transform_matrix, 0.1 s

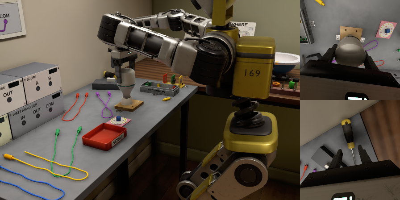R 623 -415 88, 22 -7 -97, -35 -94 -1, 48. L 429 -95 126, 0 -1 -100, 25 97 -1, 75. Base. Camera -73 1011 496, 31 -88 -36, -94 -33 -1
right matrix: 0.909 -0.354 0.219 0.623 -0.346 -0.935 -0.072 -0.415 0.230 -0.010 -0.973 0.088; gripper: 0.048
left matrix: -0.967 0.255 -0.002 0.429 0.255 0.967 -0.006 -0.095 0.000 -0.007 -1.000 0.126; gripper: 0.075
base: 0.000 0.000 0.000

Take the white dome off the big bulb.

right matrix: 0.909 -0.354 0.220 0.622 -0.346 -0.935 -0.073 -0.415 0.232 -0.010 -0.973 0.089
left matrix: -0.967 0.255 -0.003 0.428 0.255 0.967 -0.004 -0.094 0.002 -0.005 -1.000 0.143; gripper: 0.065
